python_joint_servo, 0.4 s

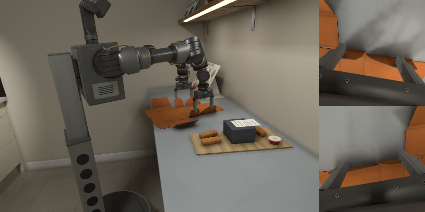R joints 95 10 -120 66 -66 16 62, 622 -161 63, 0 -1 -100, -100 6 -1, 109. L joints 91 -5 -124 39 -68 26 35, 662 114 62, 0 1 -100, 97 -23 0, 108. Torso joints 786. Base. Camera -137 -1092 490, 42 85 -31, 89 -46 -8
right.servo_j([1.661, 0.167, -2.089, 1.151, -1.150, 0.271, 1.080])
right.gripper.move(0.109)
left.servo_j([1.593, -0.079, -2.165, 0.680, -1.194, 0.462, 0.612])
left.gripper.move(0.108)
torso.move(0.786)
base.move(0.000, 0.000, 0.000)

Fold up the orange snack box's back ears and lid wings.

right.servo_j([1.588, 0.200, -2.010, 1.132, -1.025, 0.278, 1.089])
left.servo_j([1.549, -0.049, -2.109, 0.694, -1.074, 0.527, 0.673])
torso.move(0.785)
